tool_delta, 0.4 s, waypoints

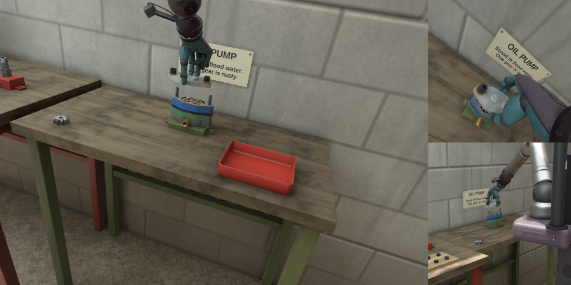R -43 227 804, 0 100 0, 30 0 95, 53, tips 15 13 124, 23 81 125, 6 81 125, -10 43 56, -22 42 51. Base. Camera 389, 7 47 88, 99 -14 0

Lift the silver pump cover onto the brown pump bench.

R632474509501500500485t502522496i499490499m500490498r500500500l501499501 B500500500
